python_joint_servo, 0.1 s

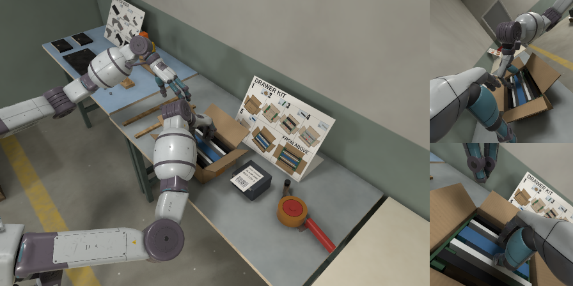R joints 95 26 -56 90 37 -85 47, 887 -57 112, 0 0 -100, 100 2 0, 31, tips 22 32 153, 30 83 155, 6 83 154. L joints 96 30 -36 73 90 -81 -51, 892 136 224, 16 -23 -96, -18 95 -25, 119, tips 21 14 152, 30 -130 153, 6 -130 154. Torso joints 389. Base. Camera 361 -809 1009, 44 55 -71, 78 -63 0
right.servo_j([1.663, 0.452, -0.984, 1.564, 0.650, -1.491, 0.827])
right.gripper.move(0.031)
right.move_thumb(0.022, 0.032, 0.153)
right.move_index(0.030, 0.083, 0.155)
right.move_middle(0.006, 0.083, 0.154)
left.servo_j([1.674, 0.516, -0.626, 1.273, 1.578, -1.421, -0.883])
left.gripper.move(0.119)
left.move_thumb(0.021, 0.014, 0.152)
left.move_index(0.030, -0.130, 0.153)
left.move_middle(0.006, -0.130, 0.154)
torso.move(0.389)
base.move(0.000, 0.000, 0.000)

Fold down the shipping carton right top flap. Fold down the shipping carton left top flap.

right.servo_j([1.692, 0.468, -0.969, 1.584, 0.691, -1.491, 0.809])
right.gripper.move(0.030)
left.servo_j([1.672, 0.517, -0.626, 1.275, 1.578, -1.420, -0.883])
left.move_thumb(0.021, 0.013, 0.152)
left.move_index(0.030, -0.129, 0.153)
torso.move(0.390)
